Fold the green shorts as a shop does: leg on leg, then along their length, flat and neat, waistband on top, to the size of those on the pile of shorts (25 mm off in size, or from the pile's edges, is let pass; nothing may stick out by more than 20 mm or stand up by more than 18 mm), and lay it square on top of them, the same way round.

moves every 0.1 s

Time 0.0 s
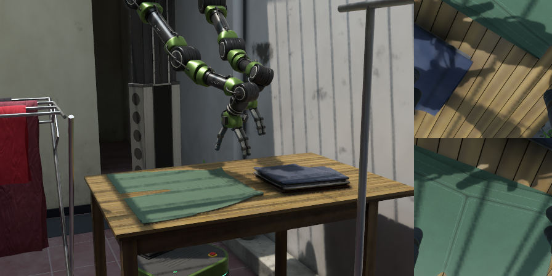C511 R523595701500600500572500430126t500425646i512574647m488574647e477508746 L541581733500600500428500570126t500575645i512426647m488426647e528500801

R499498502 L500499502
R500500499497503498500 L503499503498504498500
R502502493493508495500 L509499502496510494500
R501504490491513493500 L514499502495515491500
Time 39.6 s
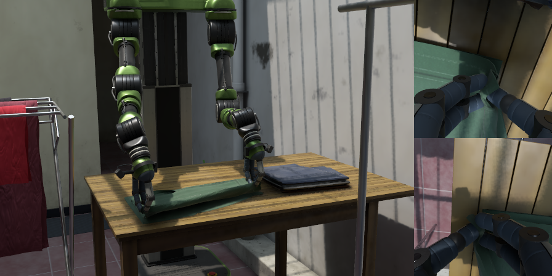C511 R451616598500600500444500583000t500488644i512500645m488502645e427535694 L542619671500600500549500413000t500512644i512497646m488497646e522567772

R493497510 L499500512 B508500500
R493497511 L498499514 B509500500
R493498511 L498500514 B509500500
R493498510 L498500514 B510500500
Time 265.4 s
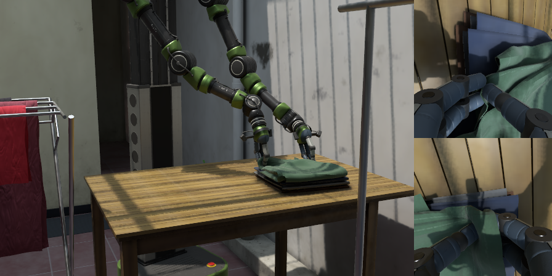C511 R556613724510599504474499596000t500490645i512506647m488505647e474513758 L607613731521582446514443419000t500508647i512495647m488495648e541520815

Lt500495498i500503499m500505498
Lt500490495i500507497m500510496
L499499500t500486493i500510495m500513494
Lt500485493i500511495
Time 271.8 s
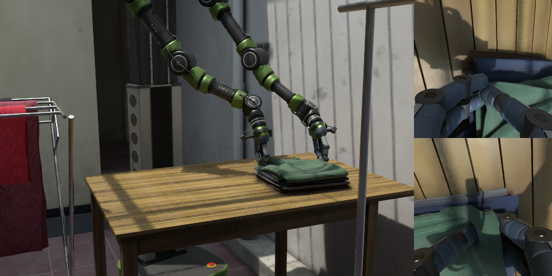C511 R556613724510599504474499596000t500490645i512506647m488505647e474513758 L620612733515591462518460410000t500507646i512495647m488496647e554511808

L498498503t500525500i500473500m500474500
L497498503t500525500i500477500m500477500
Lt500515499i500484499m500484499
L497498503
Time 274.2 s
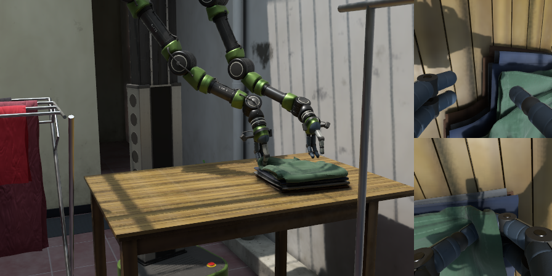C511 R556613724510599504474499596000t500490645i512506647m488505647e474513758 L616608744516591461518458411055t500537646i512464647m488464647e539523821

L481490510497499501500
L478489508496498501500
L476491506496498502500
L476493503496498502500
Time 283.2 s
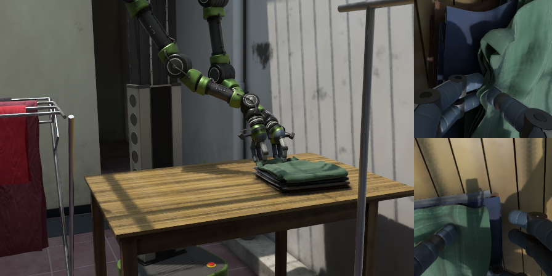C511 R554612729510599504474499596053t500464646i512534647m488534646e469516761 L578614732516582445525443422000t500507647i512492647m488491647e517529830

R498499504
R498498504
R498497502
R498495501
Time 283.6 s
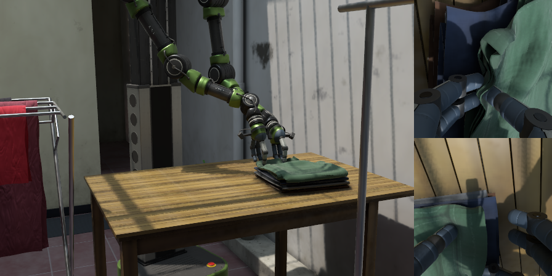C511 R554612730510599504474499596053t500464646i512534647m488534646e468517761 L578614732516582445525443422000t500507647i512492647m488491647e517529830

R498492501500501500500
R498489501
R497485500499500500500
R496482499498500499500
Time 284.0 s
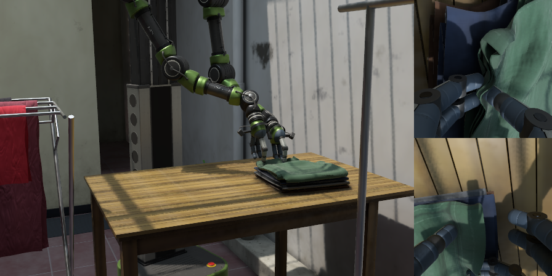C511 R554608730510599503474499597053t500464646i512534647m488534646e466518762 L578614732516582445525443422000t500507647i512492647m488491647e517529830

R495481499
R494480499498501499500
R493480499498501499500
R492479498497501499500
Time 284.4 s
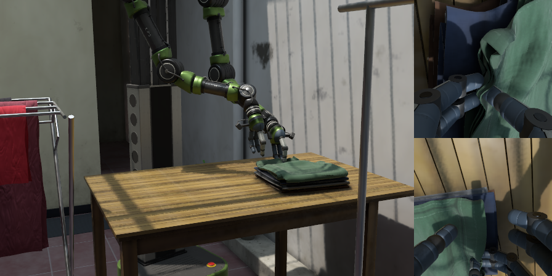C511 R552601729511599501475502597053t500464646i512534647m488534646e461521763 L578614732516582445525443422000t500507647i512492647m488491647e517529830

R489480498496501499500
R487481497496501499500
R482483496495501499500
R480484495495501498500
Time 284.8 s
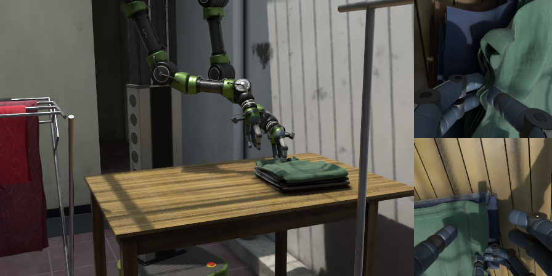C511 R547595728513599496476507597053t500464646i512534647m488534646e454524765 L578614732516582445525443422000t500507647i512492647m488491647e517529830

R478486495495501498500
R477488495495502499500
R478491495495502499500
R481492495496501499500
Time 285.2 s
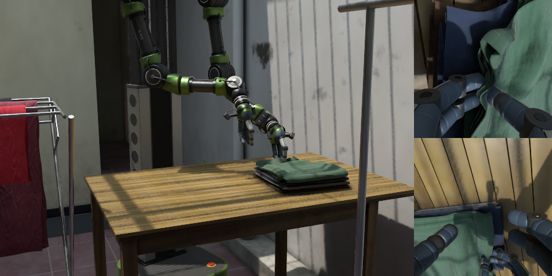C511 R540591726514598490478513597053t500464646i512534647m488534646e446527767 L578614732516582445525443422000t500507647i512492647m488491647e517529830

R485495497497501499500
R490496498498500500500
R494498499
hold
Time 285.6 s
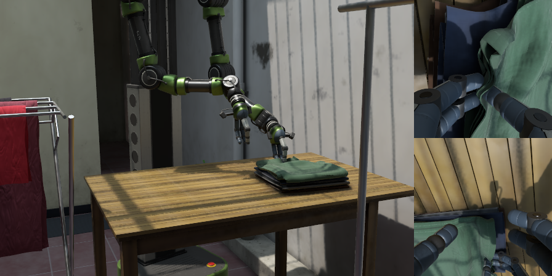C511 R537590725514598487478516596053t500464646i512534647m488534646e441528768 L578614732516582445525443422000t500507647i512492647m488491647e517529830

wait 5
R500500500
hold
hold
hold
R499499501 L499499500
L499498500
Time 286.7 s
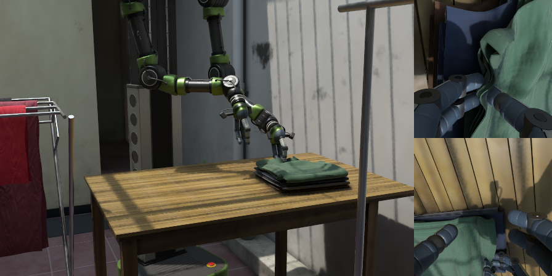C511 R537590725514598487478515596053t500464646i512534647m488534646e441528768 L578614732516582445525443422000t500507647i512492647m488491647e517529830

L499495500
L499493500
L499490499
L500487499
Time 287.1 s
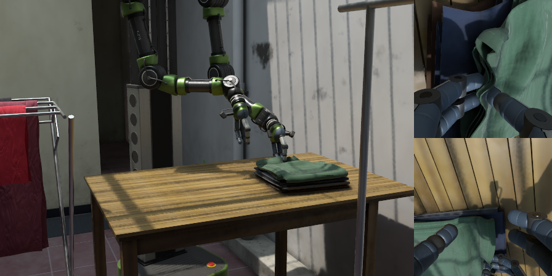C511 R537590725514598487478515596053t500464646i512534647m488534646e441528768 L578612732516582445525443422000t500506647i512492647m488491647e516529831

L500484498
L500482498
L500480497
L500479496499500500500
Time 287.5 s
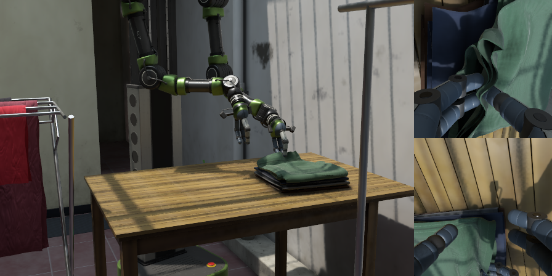C511 R537590725514598487478515596053t500464646i512534647m488534646e441528768 L578606731516582445525443422000t500506647i512492647m488491647e515530833

L501477495
L501475494
L502473492500500500500
L502471491
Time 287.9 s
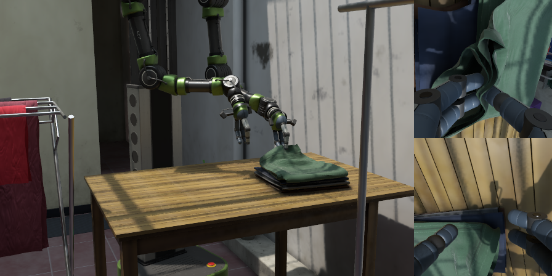C511 R537590725514598487478515596053t500464646i512534647m488534646e441528768 L579598729516582445525442422000t500506646i512492647m488491647e513530834

L503470488501501501500
L503469486502501501500
L504468484503501501500
L504468483503501501500
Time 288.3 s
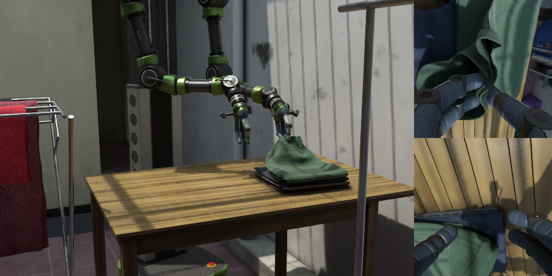C511 R537590725514598487478515596053t500464646i512534647m488534646e441528768 L580587724514583447525445421000t500506646i512492647m488491647e514530833

L505469482503501502500
L505469480503501502500
L506469478503501502500
L506470477503502502500
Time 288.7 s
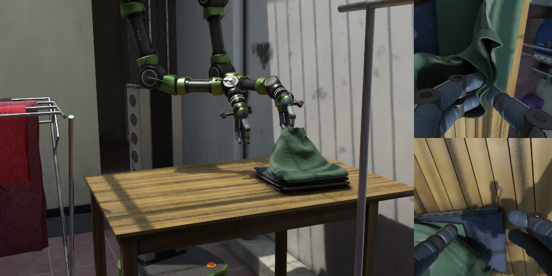C511 R537590725514598487478515596053t500464646i512534647m488534646e441528768 L582577717512585449525448418000t500506646i512492647m488491647e518529828

L507471476504502502500
L507472475504502502500
L507474474504502502500
L507476473504502501500
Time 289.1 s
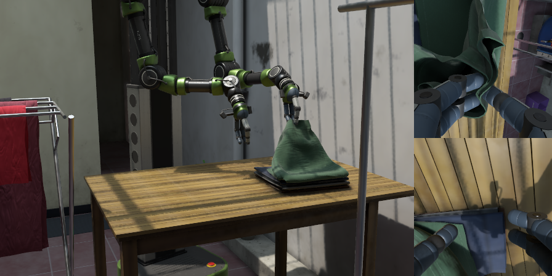C511 R537590725514598487478515596053t500464646i512534647m488534646e441528768 L585569708509588453524453415000t500506646i512492647m488491647e523527820

L507479473504502501500
L507482474504501501500
L507484475504501501500
L507485476504501501500
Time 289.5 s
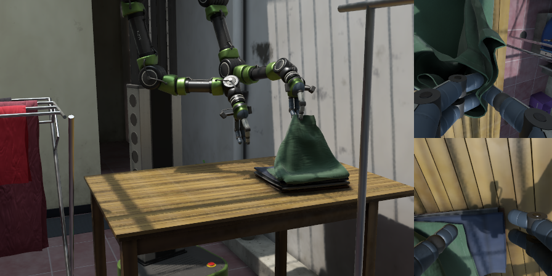C511 R537590725514598487478515596053t500464646i512534647m488534646e441528768 L587563700507590457523457413000t500506646i512492647m488491647e529523810

L506486477504502501500
L506488477503502501500
L506490479503502500500
L505492480503501500500
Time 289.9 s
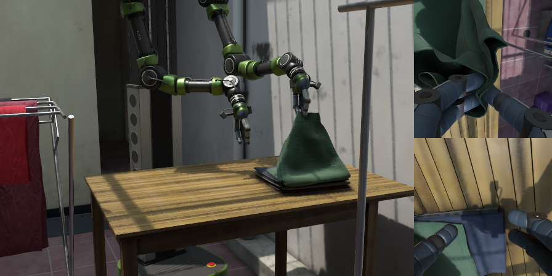C511 R537590725514598487478515596053t500464646i512534647m488534646e441528768 L590559691505592461522461410000t500506646i512492647m488491647e534518801

L505492483503501500500
L504493484
L503494487502501500500
L502496490
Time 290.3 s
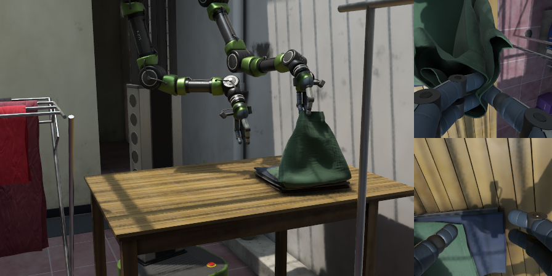C511 R537590725514598487478515596053t500464646i512534647m488534646e441528768 L592558686504593464521464409000t500506646i512492647m488491647e538513795

L501497493
L501497495
hold
L499498500500500500500
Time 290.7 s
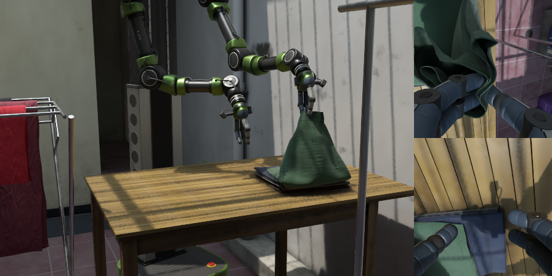C511 R537590725514598487478515596053t500464646i512534647m488534646e441528768 L592557684504593464521464409000t500506646i512492647m488491647e539511793

hold
hold
L499499501
hold
hold
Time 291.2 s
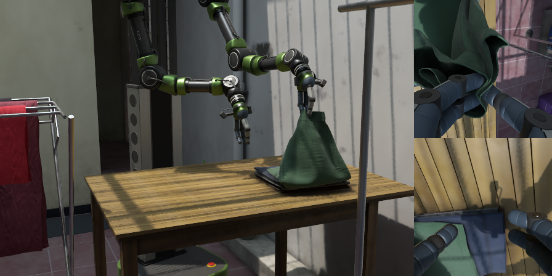C511 R537590725514598487478515596053t500464646i512534647m488534646e441528768 L592557684504593464521464409000t500506646i512492647m488491647e539511793

hold
hold
hold
hold
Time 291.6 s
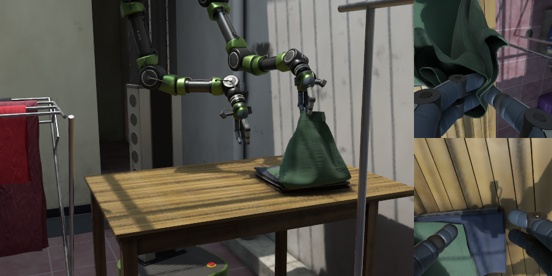C511 R537590725514598488478515596053t500464646i512534647m488534646e441528768 L592557684504593464521464409000t500506646i512492647m488491647e539511793

hold
hold
hold
hold
Re501503500 L499498501e502501498
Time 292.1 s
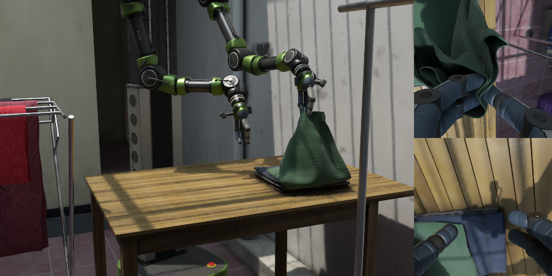C511 R537590725514598488478515596053t500464646i512534647m488534646e441528768 L592557684504593464521464409000t500506646i512492647m488491647e539511793

Re501507500 Le502505498
R499499500e500512500 Le502510498
R499498500e500515500 Le502513497
Re500518500 Le502516497
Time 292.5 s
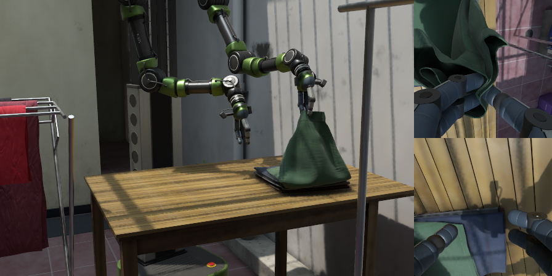C511 R537590725514598488478515596053t500464646i512534647m488534646e441531768 L592557684504593465521464409000t500506646i512492647m488491647e539514793

Re501521500 Le502518497
Re501523500 Le503520496
Re502525500 Le503521496
Re502525500 Le503521495
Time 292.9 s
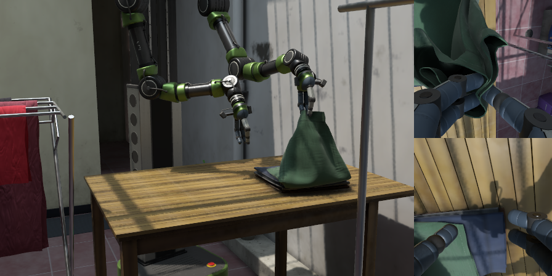C511 R537590725514598487478515596053t500464646i512534647m488534646e441539768 L592557684504593464521464409000t500506646i512492647m488491647e539521792

Re503525499 Le504521495
Re504525499 Le504520495
Re504525499 Le504520494
Re505525499 Le504520494
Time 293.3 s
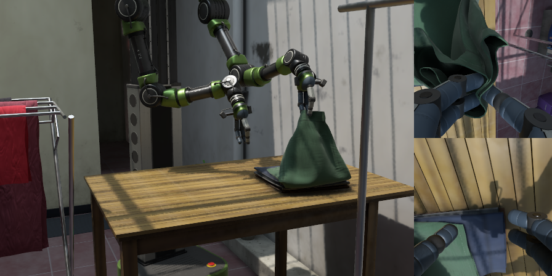C511 R537590725515598487478516596053t500464646i512534647m488534646e441547768 L592557684504593464521464409000t500506646i512492647m488491647e540529791

Re505525499 Le504520494
R499500501e505523499 Le504518494
Re505520499 Le504515494
Re505515499 Le504511495
